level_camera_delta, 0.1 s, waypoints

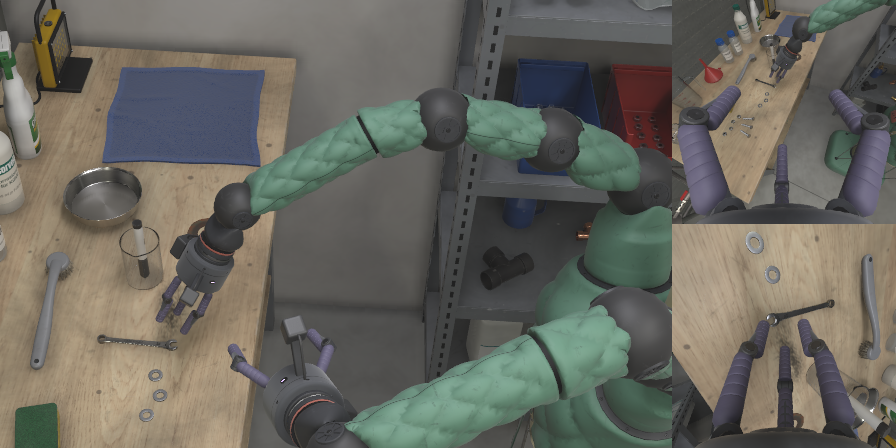R -232 1341 1102, -45 86 -22, -82 -50 -29, 39. L -48 1020 770, -33 43 84, 78 -37 50, 102. Camera 2308, 2 71 70, 100 -3 0

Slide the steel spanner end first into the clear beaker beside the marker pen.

R486531489506496501500 L500500500500500500500
